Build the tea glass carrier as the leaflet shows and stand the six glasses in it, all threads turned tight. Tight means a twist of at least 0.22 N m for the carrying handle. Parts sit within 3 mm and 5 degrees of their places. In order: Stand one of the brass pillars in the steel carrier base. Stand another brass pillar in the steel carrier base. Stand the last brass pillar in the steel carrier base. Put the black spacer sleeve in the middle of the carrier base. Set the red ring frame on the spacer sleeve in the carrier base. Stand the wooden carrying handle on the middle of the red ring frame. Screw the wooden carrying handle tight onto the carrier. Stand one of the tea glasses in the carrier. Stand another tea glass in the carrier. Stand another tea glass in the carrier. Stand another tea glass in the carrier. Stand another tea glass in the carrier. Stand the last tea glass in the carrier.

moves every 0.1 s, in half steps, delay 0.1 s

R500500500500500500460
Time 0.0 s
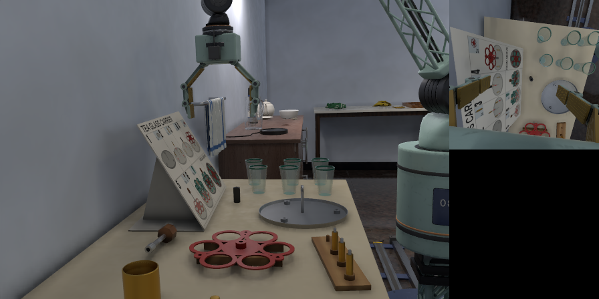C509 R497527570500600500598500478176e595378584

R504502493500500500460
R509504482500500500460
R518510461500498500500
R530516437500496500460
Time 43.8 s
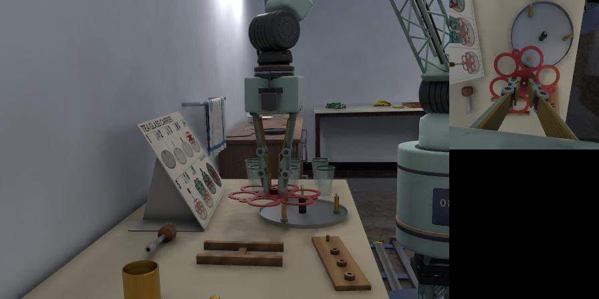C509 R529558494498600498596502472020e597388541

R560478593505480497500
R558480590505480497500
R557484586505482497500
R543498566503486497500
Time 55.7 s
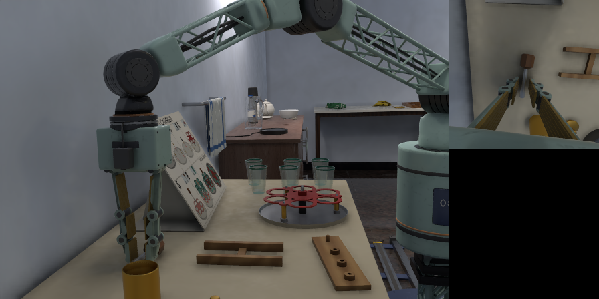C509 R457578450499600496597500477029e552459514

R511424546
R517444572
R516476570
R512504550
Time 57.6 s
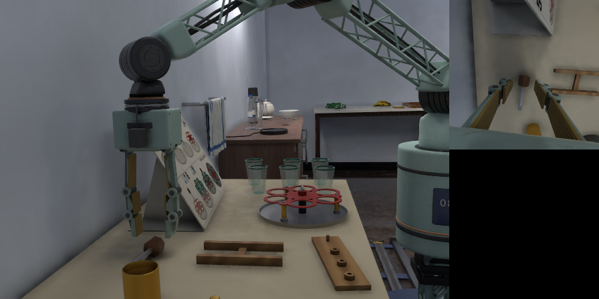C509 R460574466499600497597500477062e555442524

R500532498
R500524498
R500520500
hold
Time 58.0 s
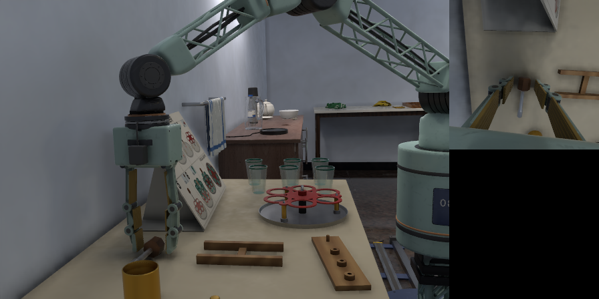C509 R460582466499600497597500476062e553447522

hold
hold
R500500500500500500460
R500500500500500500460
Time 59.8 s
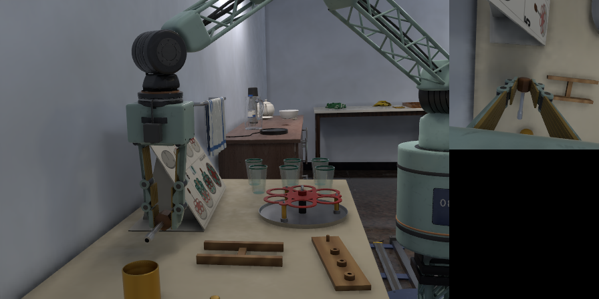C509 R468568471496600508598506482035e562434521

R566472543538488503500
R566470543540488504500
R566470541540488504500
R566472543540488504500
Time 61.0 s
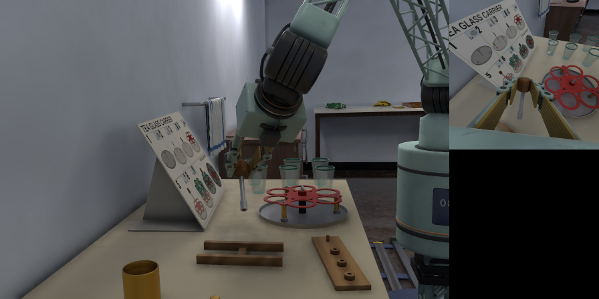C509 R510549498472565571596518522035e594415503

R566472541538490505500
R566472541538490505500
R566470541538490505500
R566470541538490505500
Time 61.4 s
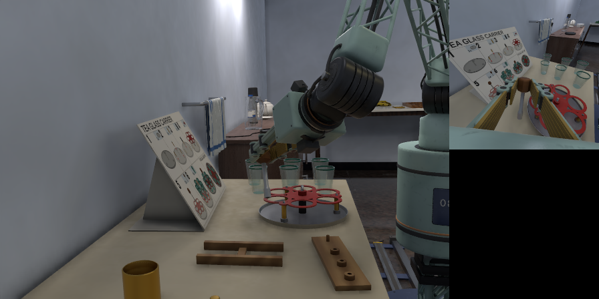C509 R525543507461543581592515536035e602414496

R566472541538492505500
R566472541538492505500
R564474540538492505500
R561478538535492507500
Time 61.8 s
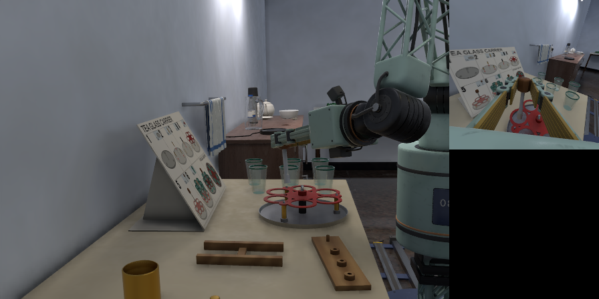C509 R539537516451520585587508548035e610415490

R547494528528496505500
R531512518518500502500
R514522510
R505522503504502501500
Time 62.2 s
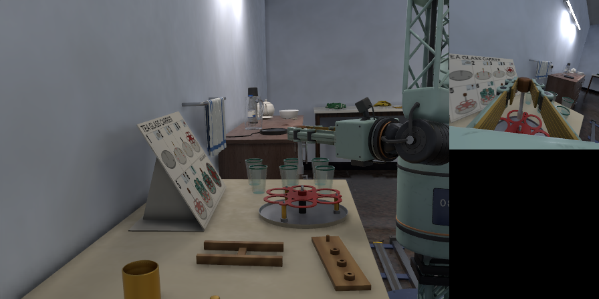C509 R549535522445502584584501555035e613421482

R501516502
R500510500
R500506500
R500504500
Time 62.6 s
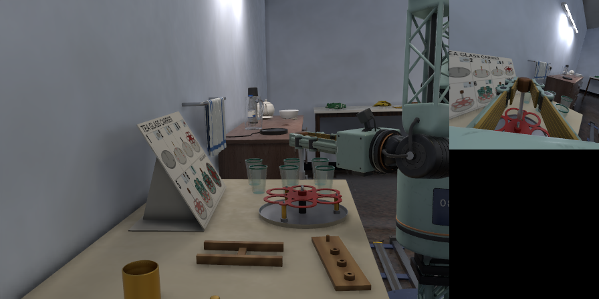C509 R550539523446500584584500554035e612426480

hold
hold
R500506500
R500512500
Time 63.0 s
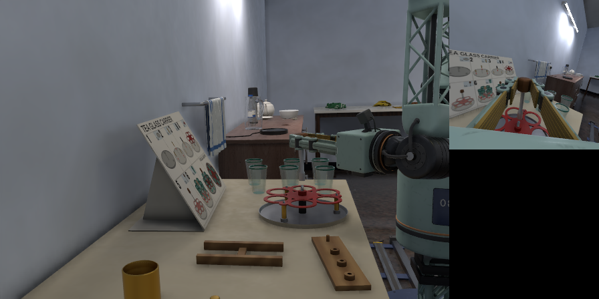C509 R550540523446500584584500554035e612426480

R500516500
R500514500
R500512500
R500510500
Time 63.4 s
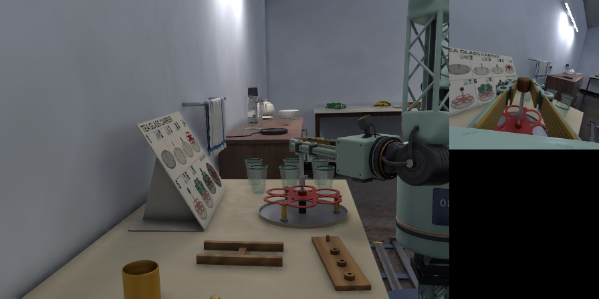C509 R550543523446500584584500554035e611429478

R500508500
hold
hold
R500502500
R500496500
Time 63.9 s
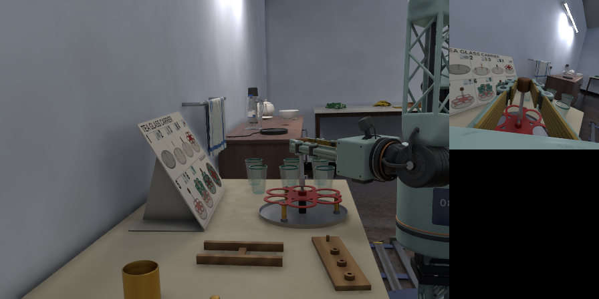C509 R550543523446499584584500554035e610430478

hold
hold
hold
R500502500
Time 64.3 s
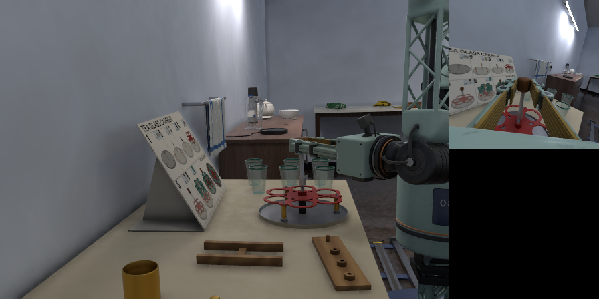C509 R550542523446500584584500554035e611428478

hold
R500504500
R500504500
hold
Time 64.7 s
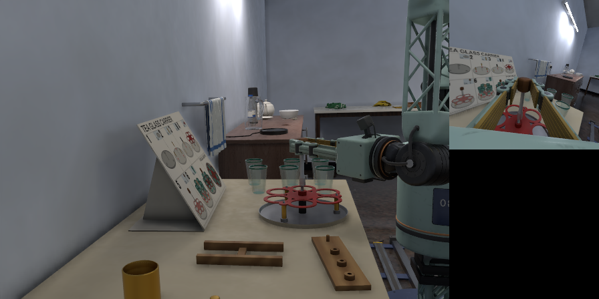C509 R550543523446500584584500554035e611429478

hold
R500500500
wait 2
R500502500
R500504500
hold
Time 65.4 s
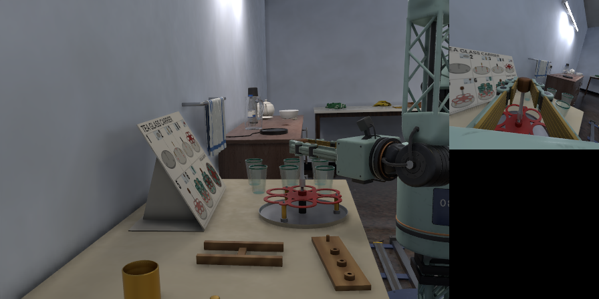C509 R550544523446500584584500554035e611429478

hold
R500500500
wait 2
R500506500
R500510500500500500524
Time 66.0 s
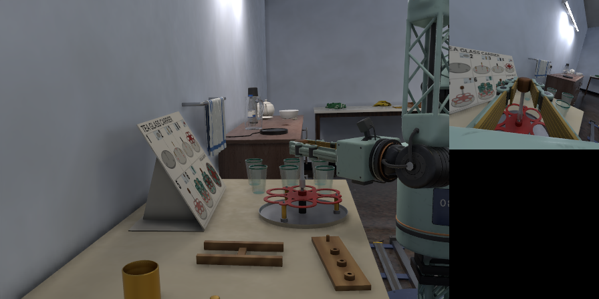C509 R550544523446500584584500554035e610430477

R500508500
hold
hold
hold
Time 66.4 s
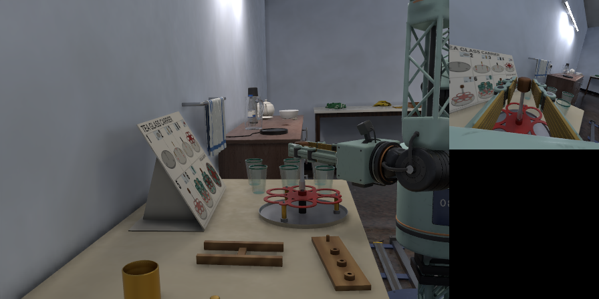C509 R550546523446500584584500554051e610431477

hold
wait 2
R500500500491500494500
R500498502481500487500
R499494504473502483500
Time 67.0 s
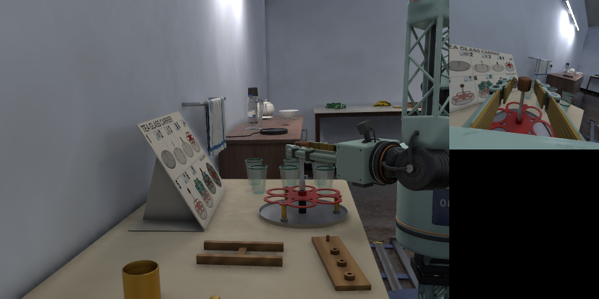C509 R550546523446503584584500554060e611429478

R498498501470500480500
R498498501468500480500
R500496502468500480497
R500498502468500480500
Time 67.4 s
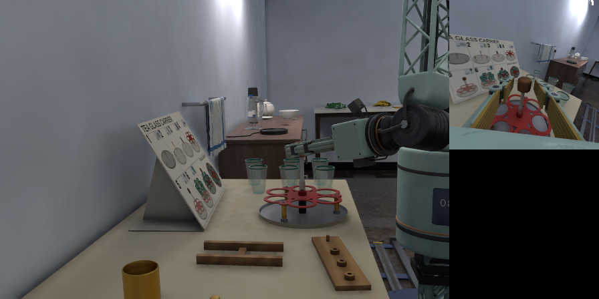C509 R549545523448526581584500554060e615412490

R500498502468500480500
R498498501466502479500
R498496501466502479500
R500496502468500480500
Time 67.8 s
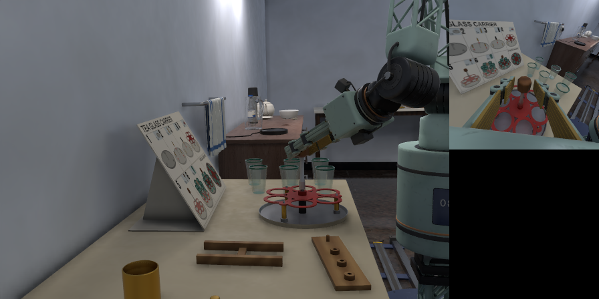C509 R549545524454551573584500554057e618396506

R500496502468500480500
R500496502468500480500
R499496504468500480497
R500498502468500480500
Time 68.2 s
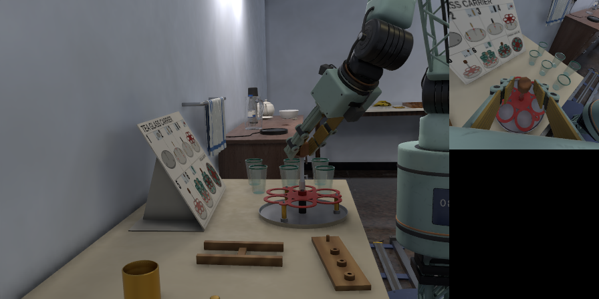C509 R549544524463572559585500553057e620384524

R498498501466500479500
R500496502466500479500
R500496502468500480500
R500496500468500480500
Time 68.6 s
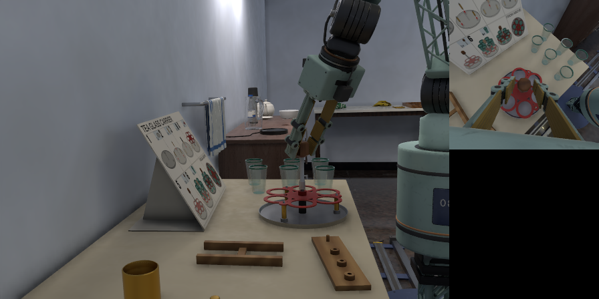C509 R549544524475588540584500554054e622375541

R500496502468500480500
R499496504468500480500
R498498501470500480500
R500498502473502483500
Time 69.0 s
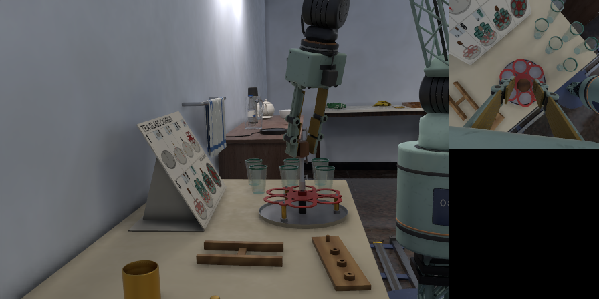C509 R549543524488598518584500554054e621371554

R500498500477502486500
R500498500484500490500
R500500500491500494500
R500500500495500497500
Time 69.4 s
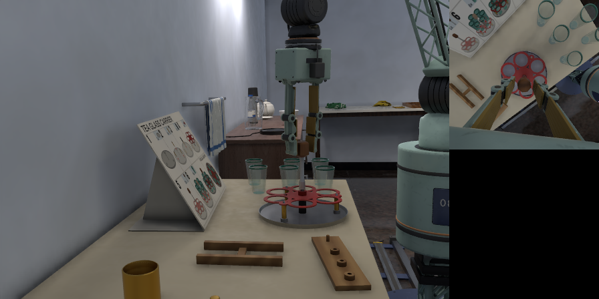C509 R548542525498600502584500554054e619370562

hold
hold
hold
R500500500502500500478
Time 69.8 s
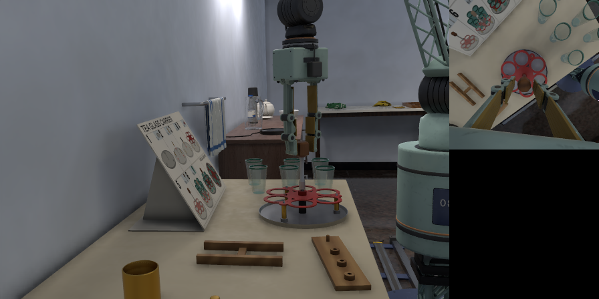C509 R548542525500600499584500554054e618370563

hold
R500500498500500500500
hold
R500500500
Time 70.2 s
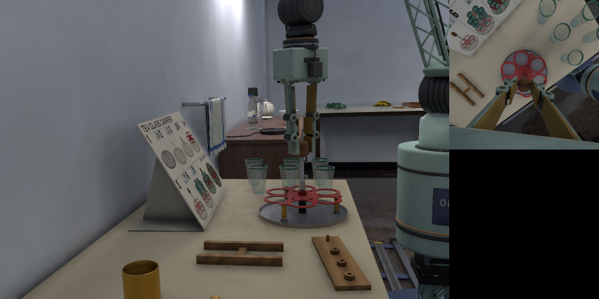C509 R549542525500600500584500554036e618370563

hold
R500500500500518500493
R500502500500550500504
R500502500500574500500
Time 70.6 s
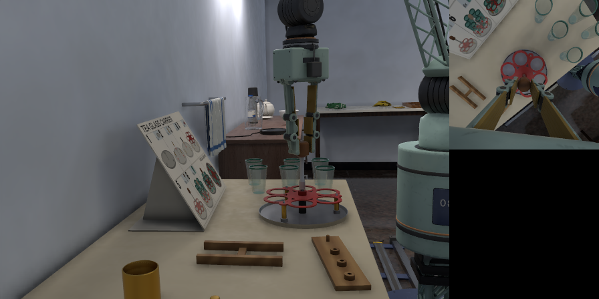C509 R549542525500600500590500544036e618370563

R500502500500580500500
R500502500500580500500
R500502500500580500500
R500502500500580500500
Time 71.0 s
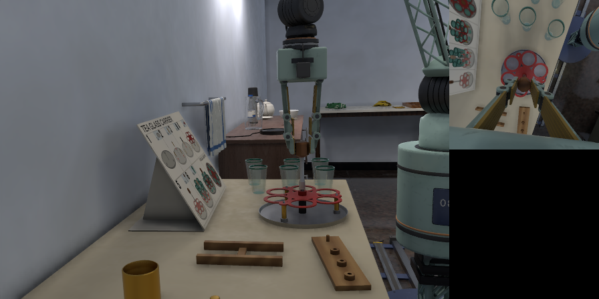C509 R549542525500600500599500486036e618370562

R500502500500580500500
R500502500500580500500
R500502500500580500500
R500502500500580500500
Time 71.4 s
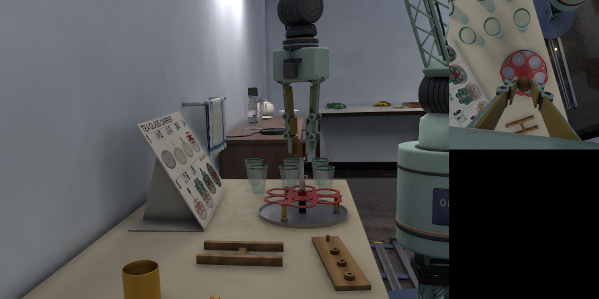C509 R549542525500600500573500431036e618370562

R500502500500582500500
R500502500500580500500
R500502500500580500500
R500502500500580500500
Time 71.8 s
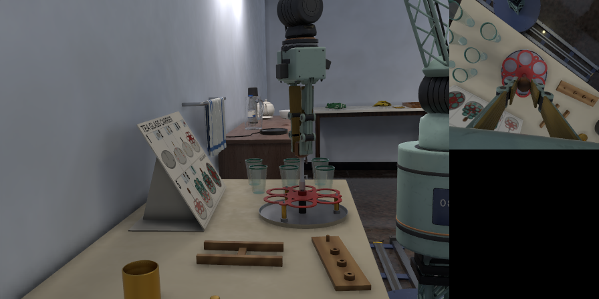C509 R549542525500600500520500402036e618370562

R500502500500580500500
R500502500500580500500
R500502500500580500500
R500502500500580500500
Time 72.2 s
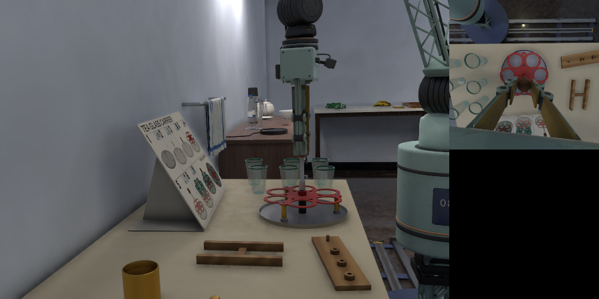C509 R549542525500600500460500408036e618370562

R500502500500580500500
R500502500500580500500
R500502500500580500500
R500502500500580500500
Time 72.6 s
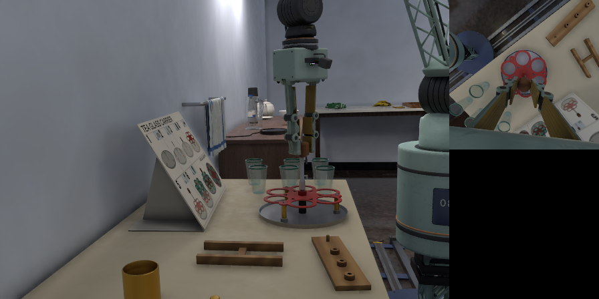C509 R549542525500600500415500448036e618370563

R500502500500580500500
R500502500500580500500
R500502500500582500500
R500502500500580500500
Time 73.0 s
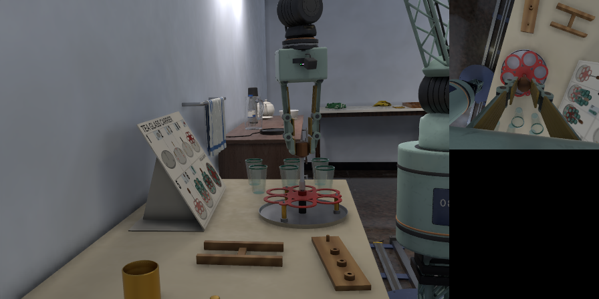C509 R549542525500600500400500507036e618370563

R500502500500580500500
R500502500500580500500
R500502500500580500500
R500502500500562500500
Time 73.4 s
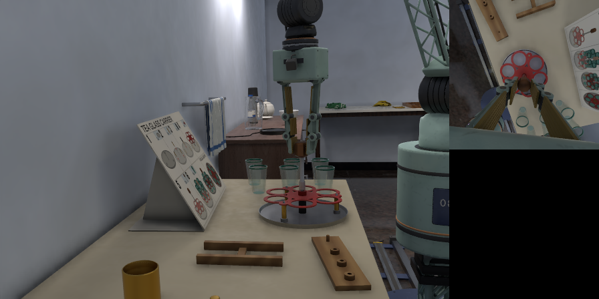C509 R549542525500600500422500563036e618370563

R500500500500530500500
hold
hold
R500500500500500500512
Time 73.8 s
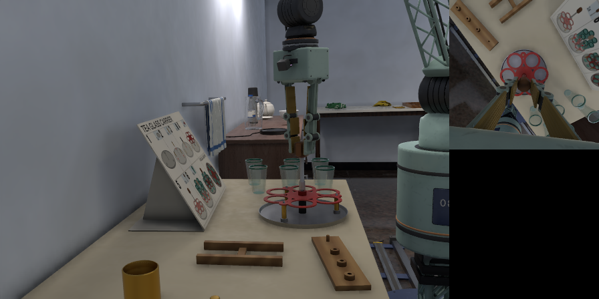C509 R549542525500600500437500578036e618370563

hold
hold
hold
R500500500500494500500
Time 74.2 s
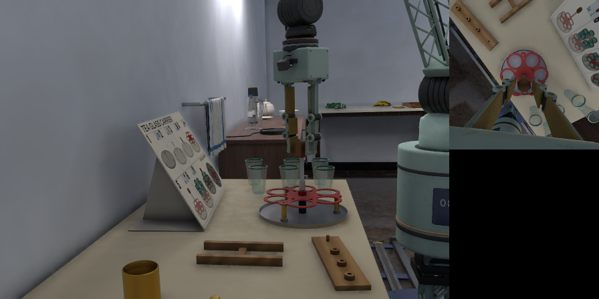C509 R549542525500600500437500578048e618370563

R500500500500466500500
R500500500500436500500
R500500500500422500500
R500500500500420500500
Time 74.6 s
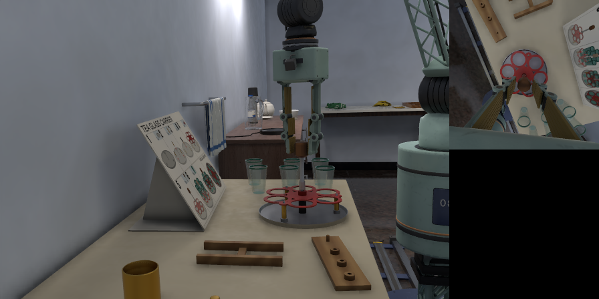C509 R549542525500600500415500553048e618370563

R500500500500422500500
R500500500500422500500
R500500500500420500500
R500500500500420500500
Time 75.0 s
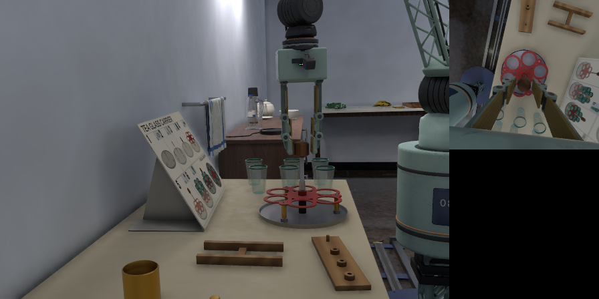C509 R549542525500600500401500488048e618370563

R500500500500422500500
R500500500500422500500
R500500500500422500500
R500500500500420500500
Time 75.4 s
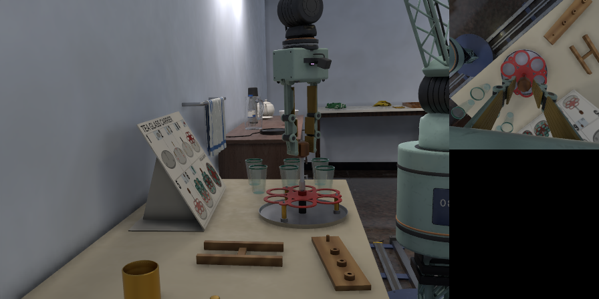C509 R549542525500600500420500440048e618370563

R500500500500420500500
R500500500500422500500
R500500500500422500500
R500500500500422500500
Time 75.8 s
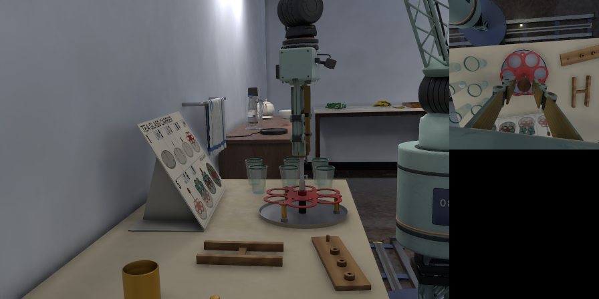C509 R549542525500600500468500405048e618370563

R500500500500420500500
R500500500500420500500
R500500500500422500500
R500500500500422500500
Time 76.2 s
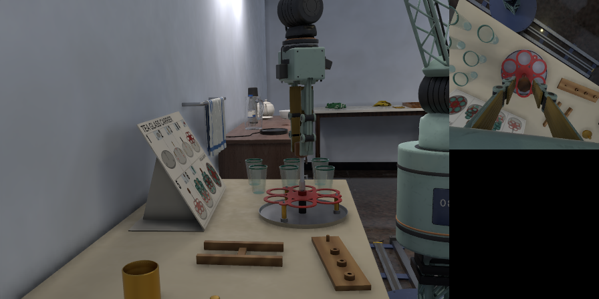C509 R549542525500600500528500404048e618370563

R500500500500420500500
R500500500500422500500
R500500500500422500500
R500500500500420500500
